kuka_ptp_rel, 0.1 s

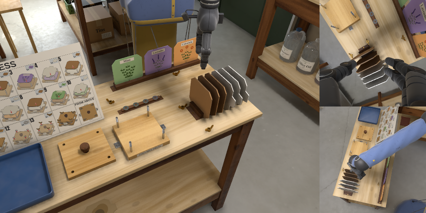R joints 133 10 -128 93 -59 37 6, 805 11 1088, 6 -2 -100, -96 28 -6, 77, tips 0 -56 177, 15 43 178, -15 43 178. Torso joints 602. Base. Camera 1572 -300 1626, -70 14 -70, 20 98 0

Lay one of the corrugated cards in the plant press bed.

PTP_REL {A1 -0.09, A2 0.33, A3 -0.09, A4 0.15, A5 0.58, A6 -0.56, A7 -6.39}
GRIP(56.7)
SET_thumb({thumb_x 0.0, thumb_y 3.0, thumb_z 0.0})
SET_index({index_x 0.0, index_y -3.6, index_z 0.0})
SET_middle({middle_x 0.0, middle_y -3.6, middle_z 0.0})
SET_torso({t1 -0.9})
